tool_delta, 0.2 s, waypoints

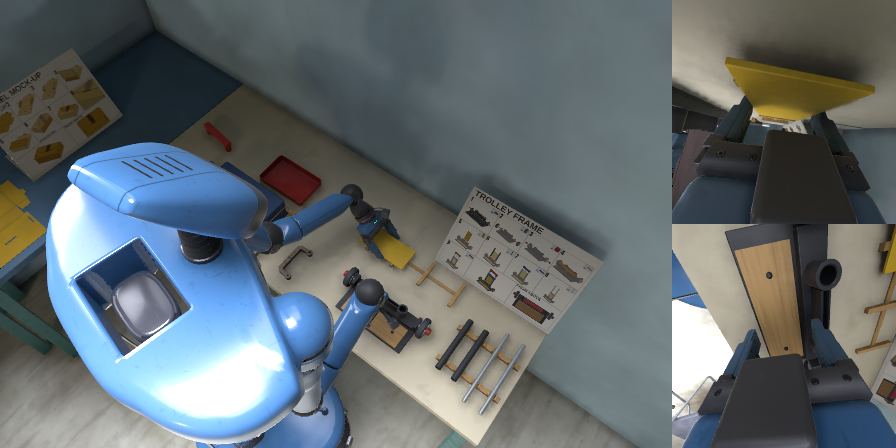R 101 1514 606, 11 98 15, 62 -18 77, 75. L 158 1572 868, 55 71 -44, 63 0 78, 84. Base. Camera 1593, -1 85 52, 100 1 0

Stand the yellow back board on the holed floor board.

R481515493497501513463 L482500480500501501490 B500500500
